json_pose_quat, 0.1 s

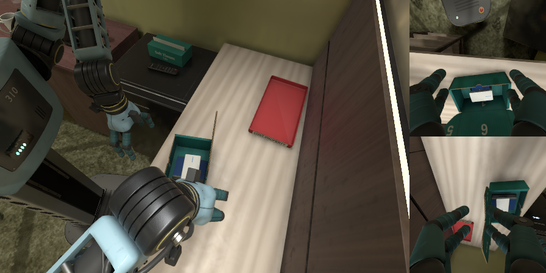R 558 -137 1109, 26 32 -91, -95 23 -19, 25, tips 19 -21 131, 19 21 131, -19 21 131, -19 -21 131. L 350 48 1023, 13 -5 -99, 25 97 -2, 101, tips 19 59 131, 19 -59 131, -19 -59 131, -19 59 131. Base. Camera 549 -254 1534, 0 54 -84, 100 6 4
{"right": {"position": [0.558, -0.137, 1.109], "rotation": [0.205, -0.617, 0.759, 0.043], "gripper": 0.025, "thumb": [0.019, -0.021, 0.131], "index": [0.019, 0.021, 0.131], "middle": [-0.019, 0.021, 0.131], "ring": [-0.019, -0.021, 0.131]}, "left": {"position": [0.350, 0.048, 1.023], "rotation": [0.069, 0.123, 0.990, -0.017], "gripper": 0.101, "thumb": [0.019, 0.059, 0.131], "index": [0.019, -0.059, 0.131], "middle": [-0.019, -0.059, 0.131], "ring": [-0.019, 0.059, 0.131]}, "base": [0.000, 0.000, 0.000]}

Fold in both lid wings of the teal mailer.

{"right": {"position": [0.559, -0.133, 1.109], "rotation": [0.204, -0.618, 0.759, 0.041], "thumb": [0.019, -0.020, 0.131], "index": [0.019, 0.020, 0.132], "middle": [-0.019, 0.020, 0.132], "ring": [-0.019, -0.020, 0.131]}, "left": {"position": [0.352, 0.051, 1.022], "rotation": [0.069, 0.123, 0.990, -0.019], "middle": [-0.019, -0.060, 0.131]}, "base": [0.001, 0.001, -0.002]}
